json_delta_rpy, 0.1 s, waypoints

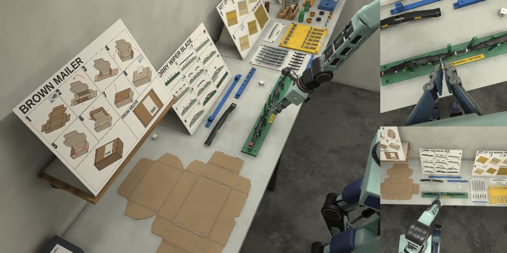R 455 -156 937, 46 -6 -89, -3 -100 5, 7. Base. Camera 257 858 1926, 35 -58 -73, -89 -45 -7

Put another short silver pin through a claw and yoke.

{"arm": {"position": {"x": -6.3, "y": 3.5, "z": -26.0}, "rotation": {"roll": 2.3, "pitch": -2.2, "yaw": -2.5}, "grip": 0.00}, "base": {"forward": 0.2, "left": -0.1, "turn_left": 0.0}}
